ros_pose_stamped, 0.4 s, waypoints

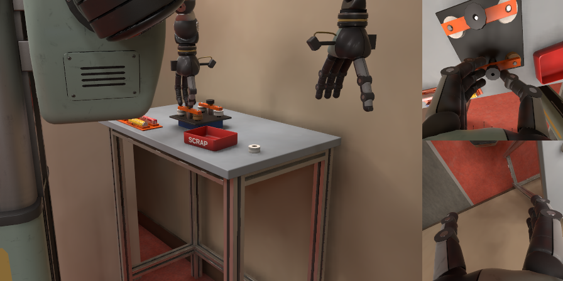R 563 61 183, 0 0 -100, 0 100 0, 126, tips 0 -75 145, 23 74 147, 0 74 147, -23 74 147. L 340 589 93, 0 -1 -100, 3 -100 1, 24, tips 0 22 145, 23 -20 147, 0 -20 147, -23 -19 147. Base. Camera 24 -720 353, 27 92 -28, 96 -29 -1
right_pose: {position: {x: 0.5630, y: 0.0609, z: 0.1832}, orientation: {x: 0.000, y: -1.000, z: 0.001, w: 0.001}}
right_gripper: {position: 0.1261}
right_thumb: {thumb_x: 0.0000, thumb_y: -0.0753, thumb_z: 0.1451}
right_index: {index_x: 0.0230, index_y: 0.0736, index_z: 0.1467}
right_middle: {middle_x: 0.0000, middle_y: 0.0736, middle_z: 0.1467}
right_ring: {ring_x: -0.0230, ring_y: 0.0736, ring_z: 0.1467}
left_pose: {position: {x: 0.3400, y: 0.5891, z: 0.0933}, orientation: {x: 1.000, y: 0.017, z: 0.002, w: 0.003}}
left_gripper: {position: 0.0245}
left_thumb: {thumb_x: 0.0000, thumb_y: 0.0220, thumb_z: 0.1453}
left_index: {index_x: 0.0230, index_y: -0.0201, index_z: 0.1469}
left_middle: {middle_x: 0.0000, middle_y: -0.0201, middle_z: 0.1473}
left_ring: {ring_x: -0.0230, ring_y: -0.0193, ring_z: 0.1467}
base: {forward: 0.0000, left: 0.0000, turn_left: 0.000}

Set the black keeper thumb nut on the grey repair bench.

right_pose: {position: {x: 0.5630, y: 0.0613, z: 0.1831}, orientation: {x: 0.000, y: -1.000, z: 0.002, w: 0.001}}
left_pose: {position: {x: 0.3403, y: 0.5889, z: 0.0940}, orientation: {x: 0.906, y: 0.424, z: 0.002, w: 0.005}}
left_gripper: {position: 0.0062}
left_thumb: {thumb_x: 0.0000, thumb_y: -0.0078, thumb_z: 0.1299}
left_index: {index_x: 0.0230, index_y: -0.0047, index_z: 0.1408}
left_middle: {middle_x: 0.0000, middle_y: -0.0014, middle_z: 0.1399}
left_ring: {ring_x: -0.0230, ring_y: -0.0045, ring_z: 0.1406}
base: {forward: 0.0000, left: -0.0001, turn_left: 0.000}
